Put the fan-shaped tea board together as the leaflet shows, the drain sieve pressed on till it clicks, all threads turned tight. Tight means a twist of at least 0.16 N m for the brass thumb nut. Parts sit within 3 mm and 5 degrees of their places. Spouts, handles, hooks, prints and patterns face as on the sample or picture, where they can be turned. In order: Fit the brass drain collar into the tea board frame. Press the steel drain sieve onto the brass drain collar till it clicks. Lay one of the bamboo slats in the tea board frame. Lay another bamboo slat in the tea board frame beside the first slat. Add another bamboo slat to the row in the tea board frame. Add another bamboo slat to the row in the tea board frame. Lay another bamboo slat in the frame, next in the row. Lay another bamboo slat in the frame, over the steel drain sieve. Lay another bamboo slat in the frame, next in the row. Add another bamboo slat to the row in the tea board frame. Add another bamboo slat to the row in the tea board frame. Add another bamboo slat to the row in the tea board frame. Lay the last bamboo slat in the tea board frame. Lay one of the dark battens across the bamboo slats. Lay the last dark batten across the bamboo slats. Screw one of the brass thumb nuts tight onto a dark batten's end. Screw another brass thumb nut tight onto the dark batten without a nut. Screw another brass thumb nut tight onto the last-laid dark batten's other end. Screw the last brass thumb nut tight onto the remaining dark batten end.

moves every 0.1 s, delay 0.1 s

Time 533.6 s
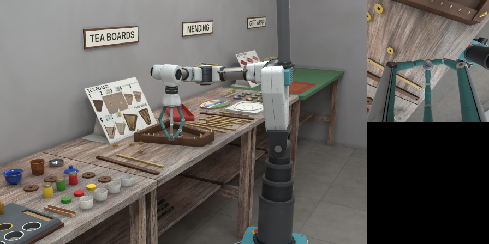C515 R488644742499600499588501452024t500482698i516510698m485509698e528585818

R509499566501505499500
R509499566501505499500
R509499566501505500500
R508500566500505500500
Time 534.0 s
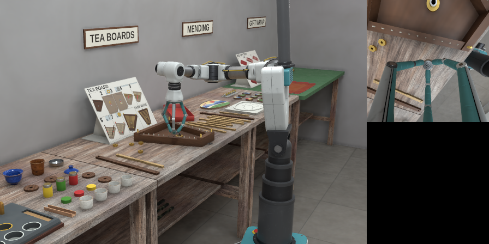C515 R491644768500600500585500447024t500482698i516510698m485509698e543585839

R508501566500505500500i480489493
R508504563501505499500
R508507557501504499500
R506513545
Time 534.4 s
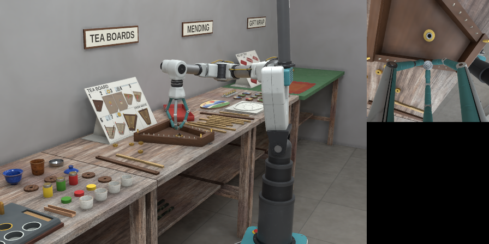C515 R493645787500600499582500442024t500482698i516510698m485509698e553585849

R505517533
R503518518
R501515508
R500509501
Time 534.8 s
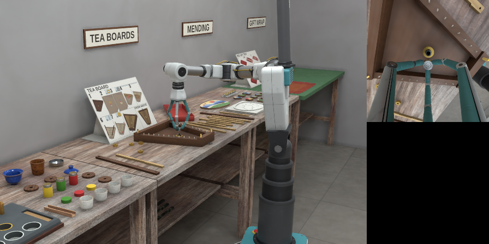C515 R494651798500600500581500441024t500482698i516510698m485509698e561587855

hold
hold
R501499499
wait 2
R501499499500500501500
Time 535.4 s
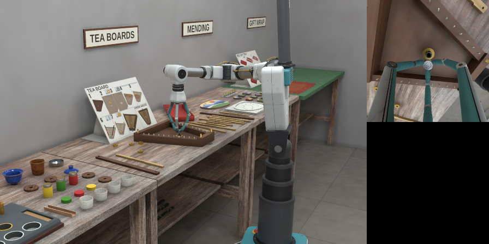C515 R494653799500600500581500441024t500482698i516510698m485509698e562588855

hold
hold
hold
R502500504
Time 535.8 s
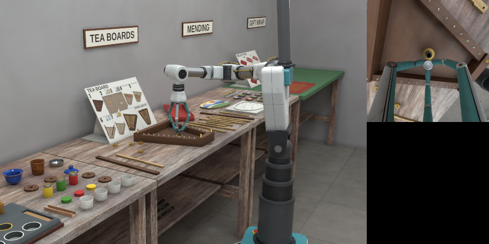C515 R494653799499600500581500441024t500482698i516510698m485509698e562588855

R503502510
R504505515
R504507515
R503508510
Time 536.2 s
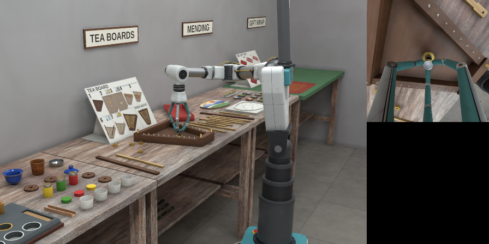C515 R495655803499600500581500441024t500482698i516510698m485509698e565589857

R502507505
R501506500
R501505499
R501504499
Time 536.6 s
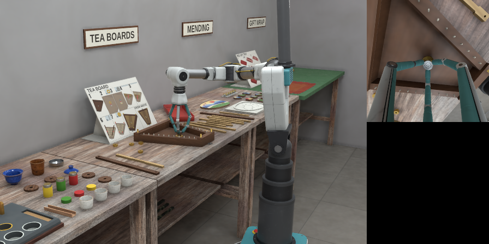C515 R495657805500600500581500441024t500482698i516510698m485509698e566589858

hold
hold
hold
R500500498t500518494i476485490m524487490
R500502498t500529488i462477480m538479480
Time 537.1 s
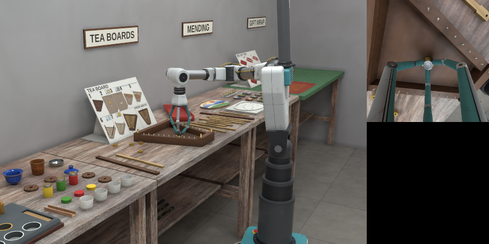C515 R495658805499600500581500441023t500482698i516510698m485509698e566590858

R500503498t500534485i457474476m543475476
R500504499i456474475
R501504499m543474475
R501505499
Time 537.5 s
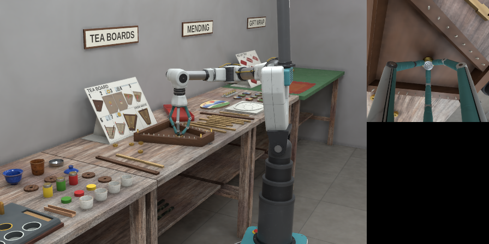C515 R495659804499600500581500441022t500483697i516510698m485510698e566590858

R501506499i456473475
R501508499
R501509499
R501510499
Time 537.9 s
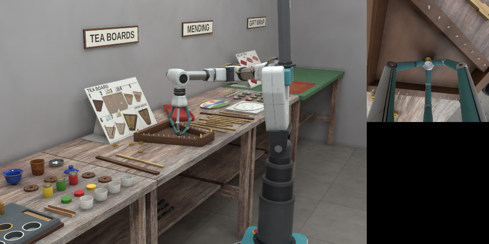C515 R495660804499600500581501441022t500484697i515511698m485510698e566591858

R501510499
Rt500531488i457471475m544475475
Rt500532487i457472476m543475476
hold
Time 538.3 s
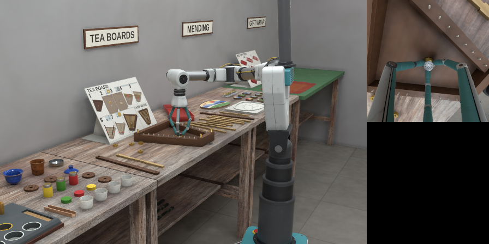C515 R495660804499600500581501441022t500484696i515512698m485509698e566591858

hold
R502510499
R502511499
R502513499
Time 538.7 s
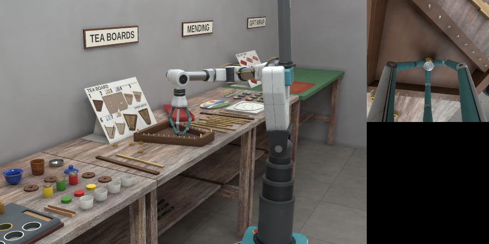C515 R495660804499600500581501441022t500484696i515512698m485508697e566591857

R501514499
hold
hold
R502511500t500525491i467478484m533481484
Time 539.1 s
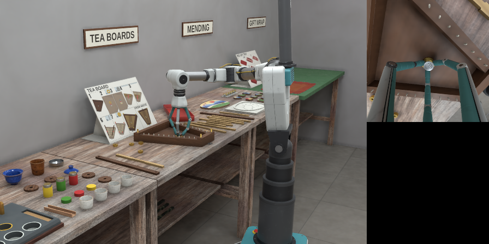C515 R495660804499600500581501441022t500484696i515512698m485508697e566591857

R501507499t500509497i488492497m512493496
R501504499t500499500i500500501m500500501
R501501499i501500501m499501500
R502498499t500499500i501501501
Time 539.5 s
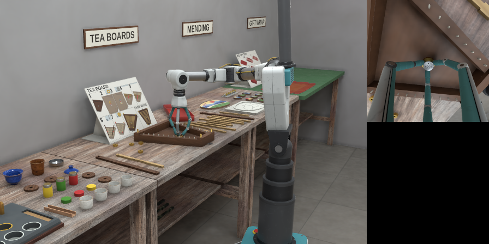C515 R495661804499600500581500441025t500482697i516513698m484509698e566591857

R502495499t500499500i501501501m499500500
hold
R501495499i501500500
R501494499m501500499
